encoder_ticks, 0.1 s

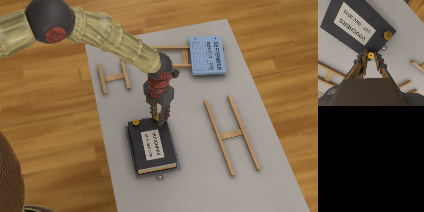R joints -10 43 32 69 0 36 151, 680 114 68, -1 0 -100, -62 78 0, 23. Torso joints 392. Base. Camera 481 -736 1455, 13 54 -83, 97 -24 -1
1936,2541,2409,2837,2048,2454,3769,23,392,0,0,2048

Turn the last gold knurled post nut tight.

1938,2541,2408,2837,2050,2457,3960,14,392,0,0,2048
